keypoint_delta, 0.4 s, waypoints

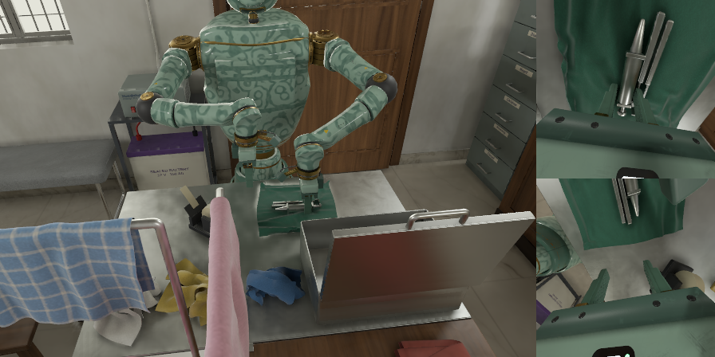R -77 658 910, 0 100 -1, 3 -1 -100, 60. L 97 750 874, 1 100 0, -3 0 100, 29. Base. Camera 769, -2 59 81, 100 3 0

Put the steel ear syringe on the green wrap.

R500500500 L501476499499500495498500504
